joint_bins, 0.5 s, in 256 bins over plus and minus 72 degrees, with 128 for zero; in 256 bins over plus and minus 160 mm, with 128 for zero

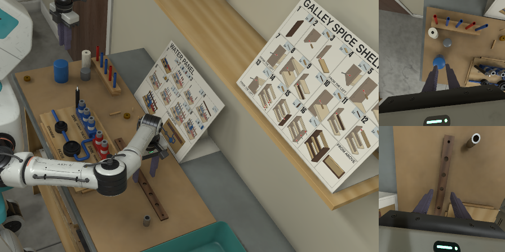R joints 102 39 -110 87 -80 79 -45, 521 -226 61, 0 0 -100, -100 0 0, 56. L joints 112 66 -95 91 99 -105 42, 453 413 203, 0 0 -100, 30 -95 0, 25. Torso joints 366. Base. Camera -77 -1211 1452, 44 57 -69, 87 -48 15

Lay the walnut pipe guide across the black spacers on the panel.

122 127 127 126 124 123 128 112 128 128 128 128 128 128 128 50 128 128 128 128
